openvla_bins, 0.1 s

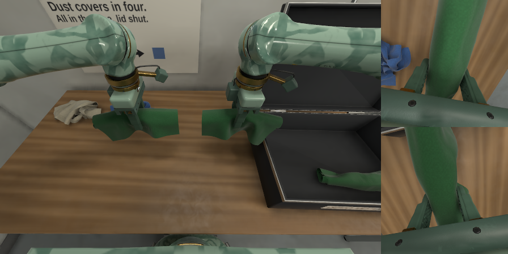R 136 -29 431, -1 62 79, -1 79 -62, 40. L -151 -25 432, 0 63 78, 1 78 -63, 49. Base. Head 0 52. Camera 517, 0 -62 -78

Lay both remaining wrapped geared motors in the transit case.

128 128 128 128 128 128 80 128 128 128 128 128 128 100 127 126 128 128 128
